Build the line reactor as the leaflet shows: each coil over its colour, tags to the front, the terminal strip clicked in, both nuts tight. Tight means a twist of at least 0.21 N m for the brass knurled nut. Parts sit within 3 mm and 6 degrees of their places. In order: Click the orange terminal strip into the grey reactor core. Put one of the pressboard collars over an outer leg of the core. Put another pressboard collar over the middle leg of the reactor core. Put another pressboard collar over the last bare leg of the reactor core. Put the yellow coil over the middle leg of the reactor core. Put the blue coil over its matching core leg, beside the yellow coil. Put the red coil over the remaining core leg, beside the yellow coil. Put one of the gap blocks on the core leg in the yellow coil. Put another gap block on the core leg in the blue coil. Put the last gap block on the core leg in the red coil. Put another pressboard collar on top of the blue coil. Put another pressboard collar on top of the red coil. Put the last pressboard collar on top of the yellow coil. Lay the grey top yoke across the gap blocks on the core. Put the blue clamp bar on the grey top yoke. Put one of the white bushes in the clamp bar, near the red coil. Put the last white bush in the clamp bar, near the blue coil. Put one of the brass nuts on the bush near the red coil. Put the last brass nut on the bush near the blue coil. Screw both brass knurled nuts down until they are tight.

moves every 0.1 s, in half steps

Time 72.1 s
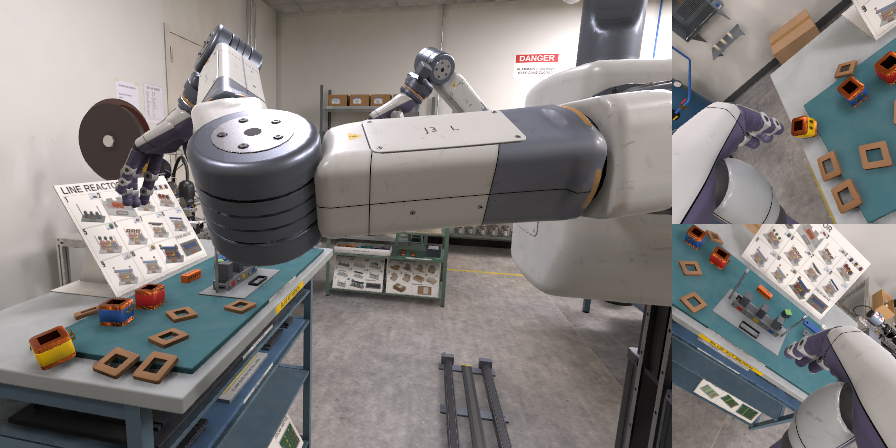C510 R527499501500600500403500523096t515488623i521606624m504606625r487607622l472604602e610494535 L438518410500600500597500478096t515512623i521394624m504394625r487393622l472396602e486505333

hold
R500504500 L500506500
R500518500e500518500 L500518500e500518500
R500536500e500536500 L500536500e500536500
R500552500e500552500 L500552500e500550500
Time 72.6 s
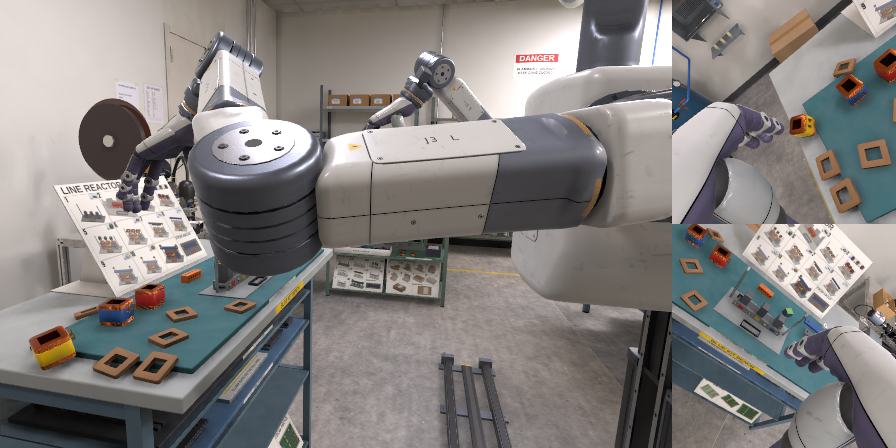C510 R528503501500600500403500523096t515488623i521606624m504606625r487607622l472604602e610498535 L438522410500600500597500478096t515512623i521394624m504394625r487393622l472396602e486508333

R499558502e500558500 L499558502e501554498
R500550500e500550500 L500550500e500546500
R500546500e500546500 L500546500e500546500
R501546498e500546500 L501546498e500546500
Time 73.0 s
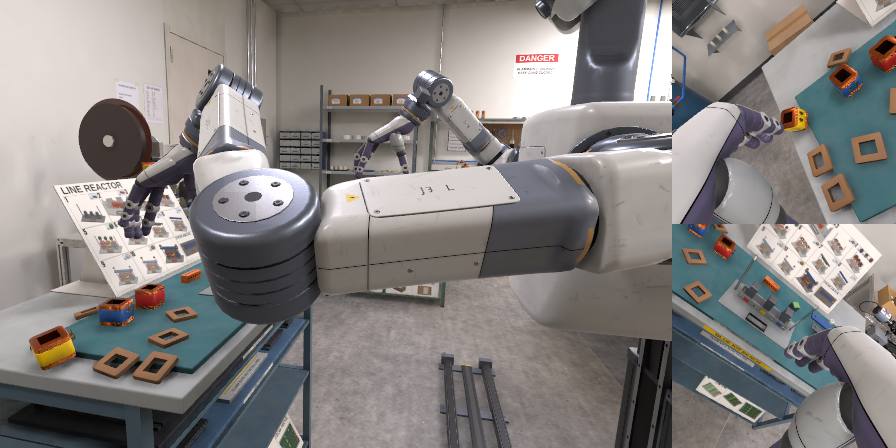C510 R527513501500600500403500523096t515488623i521606624m504606625r487607622l472604602e610508535 L438532410500600500597500478096t515512623i521394624m504394625r487393622l472396602e486518333

R500544500e500544500 L500544500e500544500
R500536500e500534500 L500534500e499538502
R500520500 L500520500e499526502
hold
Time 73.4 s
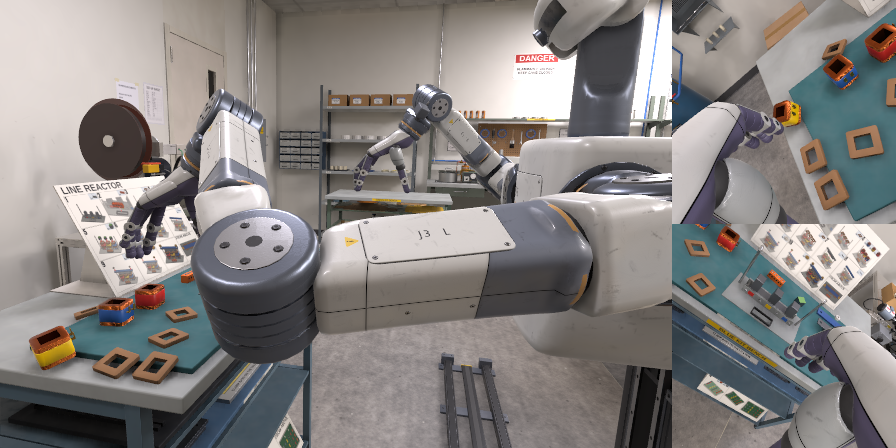C510 R527520501500600500403500523096t515488623i521606624m504606625r487607622l472604602e610515535 L438539410500600500597500478096t515512623i521394624m504394625r487393622l472396602e486526333

L500500500
R500500500
hold
hold
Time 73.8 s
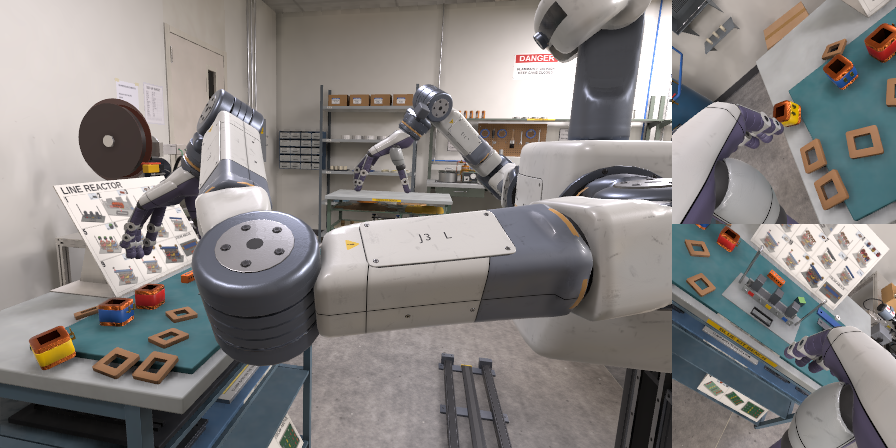C510 R527520501500600500403500523096t515488623i521606624m504606625r487607622l472604602e610514535 L438539410500600500597500478096t515512623i521394624m504394625r487393622l472396602e486526333

B500499501
B500496506
B500490515
B500482525
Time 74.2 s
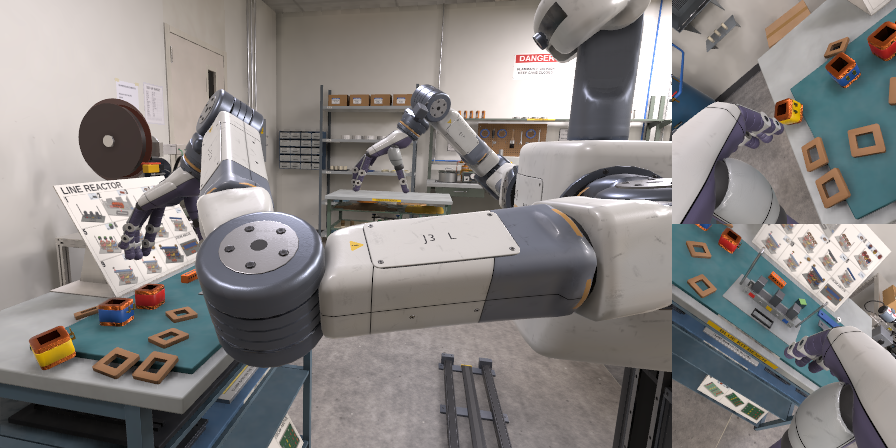C510 R526520501500600500402500521096t515488623i521606624m504606625r487607622l472604602e608514536 L438539409500600500598500479096t515512623i521394624m504394625r487393622l472396602e487526332

B500475535
B499468544
B498462552
B496456559
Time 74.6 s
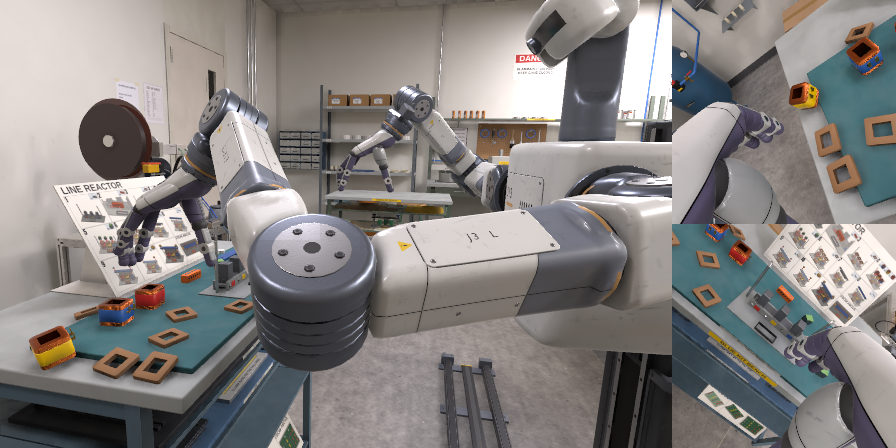C510 R516520503500600500400500509096t515488623i521606624m504606625r487607622l472604602e594514549 L440539402500600500600500491096t515512623i521394624m504394625r487393622l472396602e498526332

B493450567
B490445573
B487442577
B483439581
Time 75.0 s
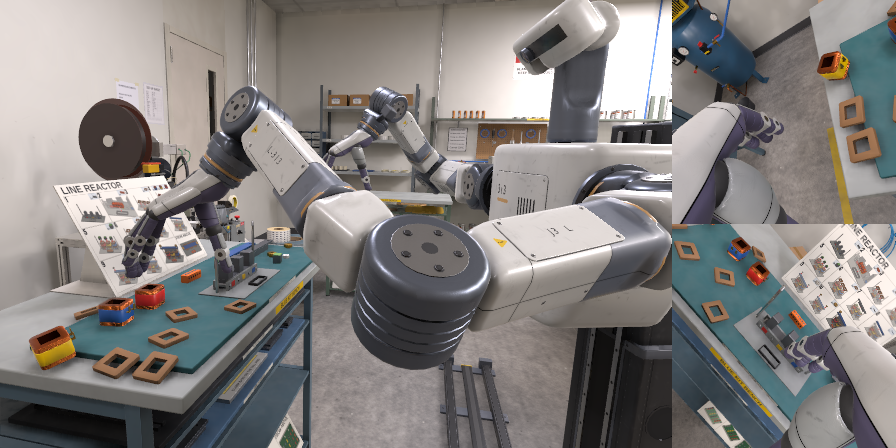C510 R503520506500600500401500489096t515488623i521606624m504606625r487607622l472604602e570514566 L449539391500600500599500511096t515512623i521394624m504394625r487393622l472396602e520526334

B478437584
B473436587
B470437587
B467441584
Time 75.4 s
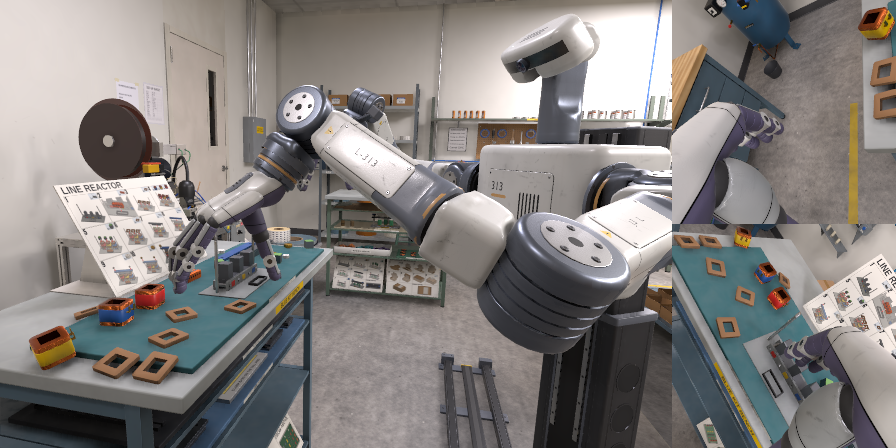C510 R493520506500600500406500465096t515488623i521606624m504606625r487607622l472604602e544514580 L469539381500600500594500535096t515512623i521394624m504394625r487393622l472396602e551526342

B464445583
B462449581
B462455577
B462461571
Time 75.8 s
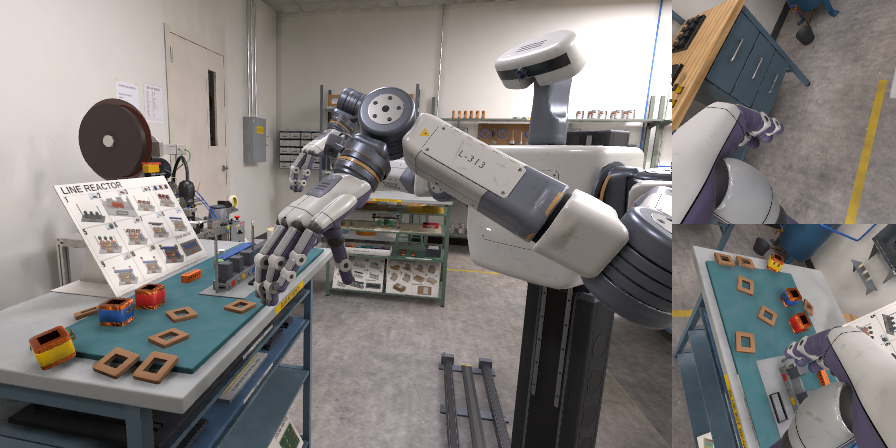C510 R491520502500600500417500444096t515488623i521606624m504606625r487607622l472604602e523514586 L496539375500600500583500556096t515512623i521394624m504394625r487393622l472396602e585526357

B465466565
B468472558
B472478550
B476483540
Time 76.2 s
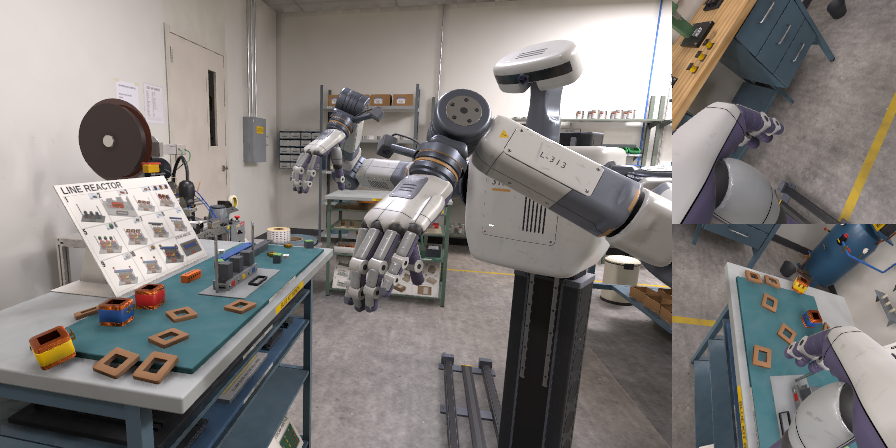C510 R493520498500600500427500431096t515488623i521606624m504606625r487607622l472604602e510514586 L519539374500600500572500569096t515512623i521394624m504394625r487393622l472396602e610526370

B481487531
B487492522
B493496512
hold
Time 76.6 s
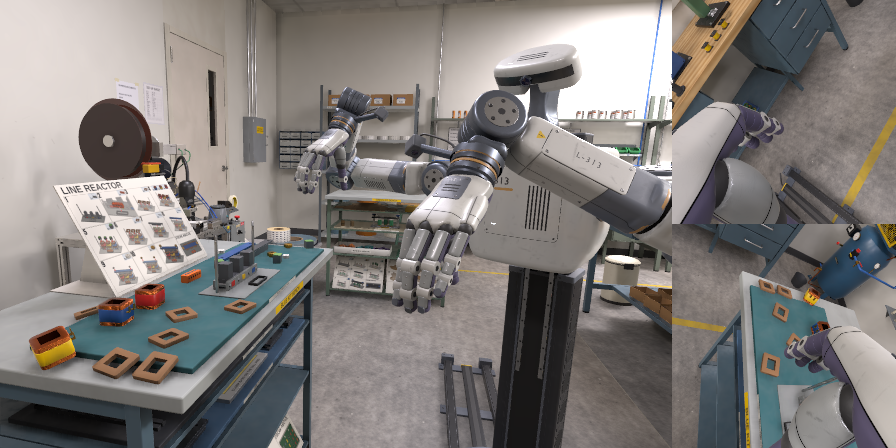C510 R495520496500600500432500426096t515488623i521606624m504606625r487607622l472604602e506514585 L530539374500600500567500574096t515512623i521394624m504394625r487393622l472396602e620526377

hold
hold
hold
hold
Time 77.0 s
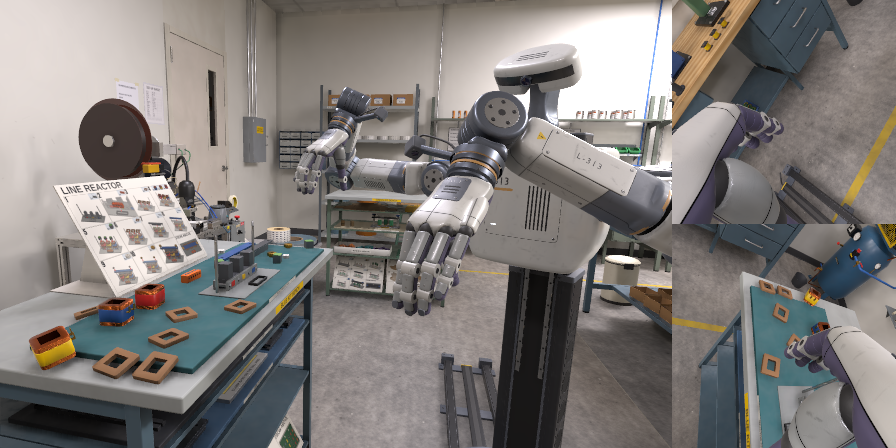C510 R495520496500600500432500426096t515488623i521606624m504606625r487607622l472604602e506515585 L529539374500600500567500574096t515512623i521394624m504394625r487393622l472396602e620526377

hold
R501502496498500496500
R502504491497498492500
R505504486492496485500
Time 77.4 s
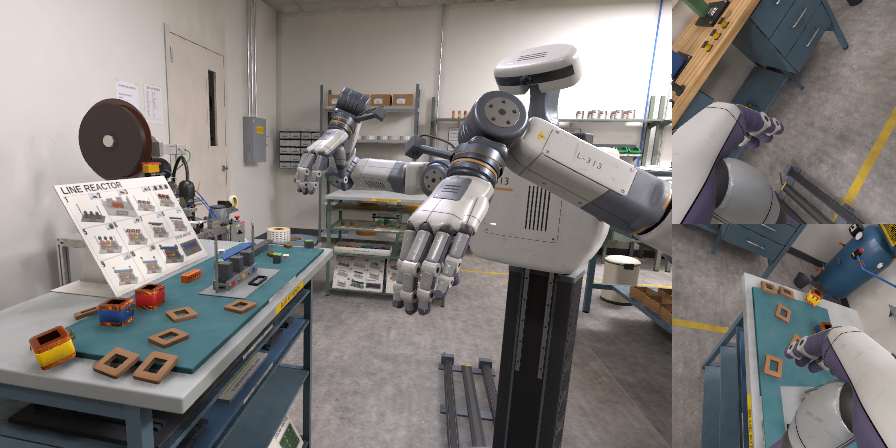C510 R495520495504600499433501426096t515488623i521606624m504606625r487607622l472604602e506515585 L529539374500600500567500574096t515512623i521394624m504394625r487393622l472396602e620526377

R509504481489496479500
R510506474484496473500
R511504470481496467500
R512502462476496460500
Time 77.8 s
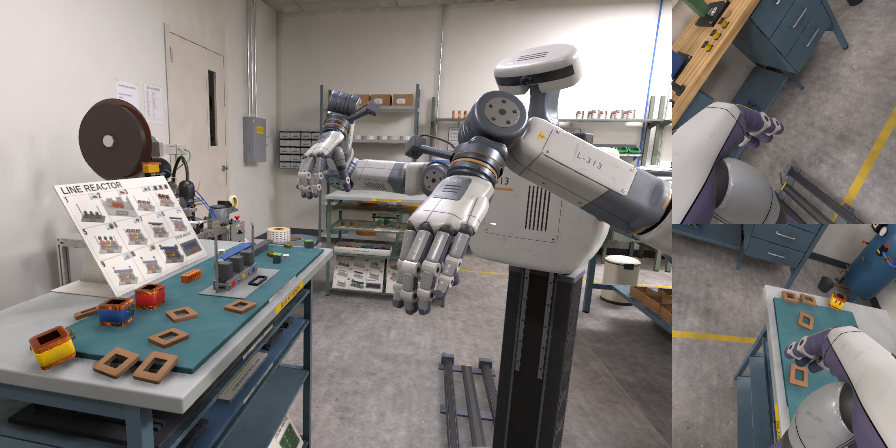C510 R498521490519598490435505424096t515488623i521606624m504606625r487607622l472604602e506516585 L529539374500600500567500574096t515512623i521394624m504394625r487393622l472396602e620526377

R510494458472498454500
R506488454467500447500
R500478452462502440500e497526497
R488472450458508436500e495532493
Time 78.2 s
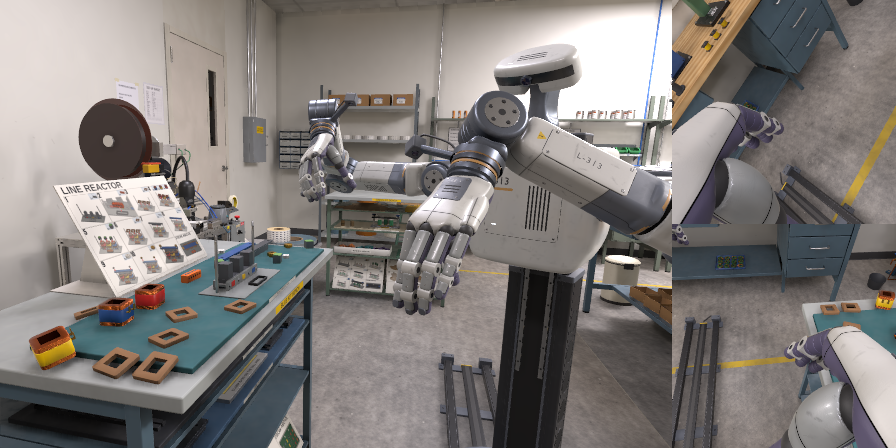C510 R500518481550582472439511422096t515488623i521606624m504606625r487607622l472604602e505518584 L529539374500600500567500574096t515512623i521394624m504394625r487393622l472396602e620526377

R473460449453512429500e495534493
R452454452453520424500
R428448458449526418500
R400452465449534415500
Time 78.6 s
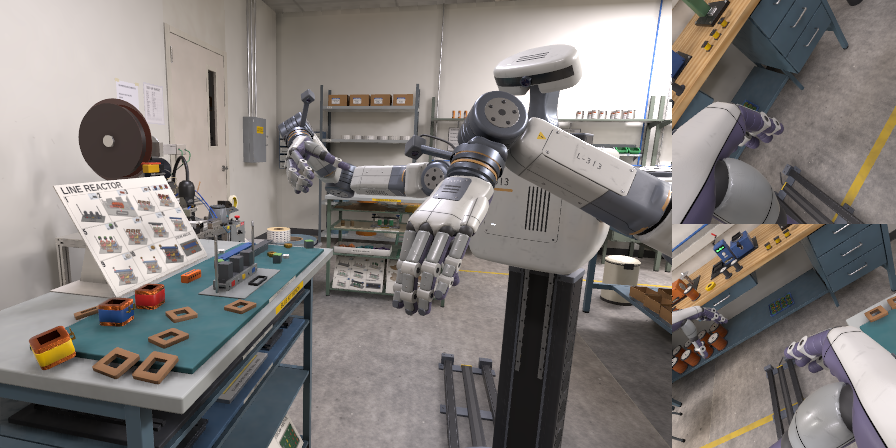C510 R493508470576537446437518424096t515488623i521606624m504606625r487607622l472604602e505523583 L529539374500600500567500574096t515512623i521394624m504394625r487393622l472396602e620526377

R369462476448540411500e495536488
R335476488450550408500e496532489
R303500505451558404500e496528489
R285522524451566401500e496534486
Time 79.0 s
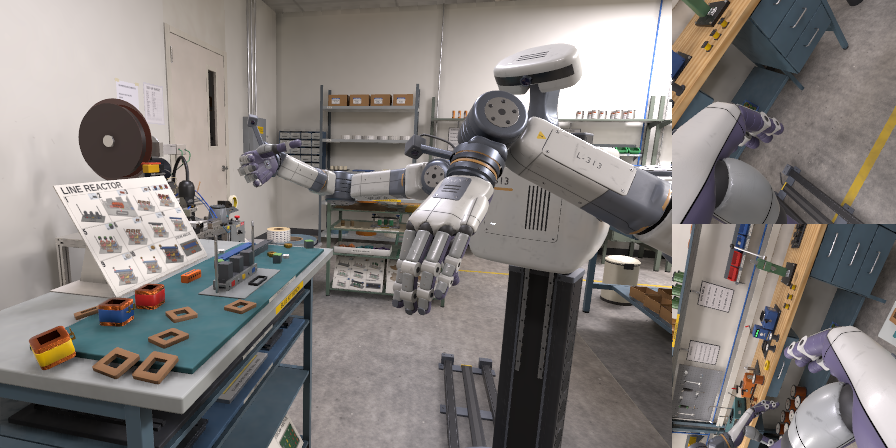C510 R463500467558472423432535436096t515488623i521606624m504606625r487607622l472604602e504529581 L529539374500600500567500574096t515512623i521394624m504394625r487393622l472396602e620526377

R283542538451568398500e495538482
R304544544449564397500e493542475
R331534543442554390500e490534472
R360516542430544385500
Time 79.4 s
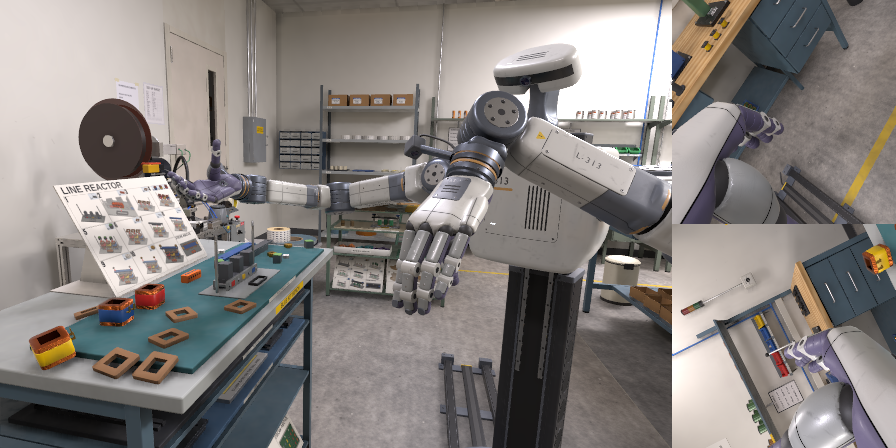C510 R422506474489429430442561447096t515488623i521606624m504606625r487607622l472604602e502537576 L529539374500600500567500574096t515512623i521394624m504394625r487393622l472396602e620526377

R382506540422536383500
R403506537418528388500
R421514532414524392500e479494466
R439526524413522396500e478484467
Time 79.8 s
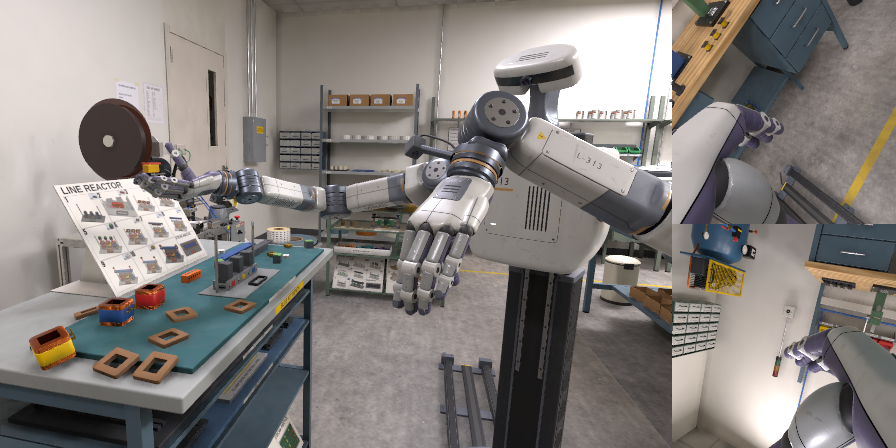C510 R399509483425439477477558422096t515488623i521606624m504606625r487607622l472604602e499538569 L529539374500600500567500574096t515512623i521394624m504394625r487393622l472396602e620526377

R457534513413524399500e478480467
R475540504414524401500e478482465
R490544496416526402500e479480466
R502546491422528404500e481474467
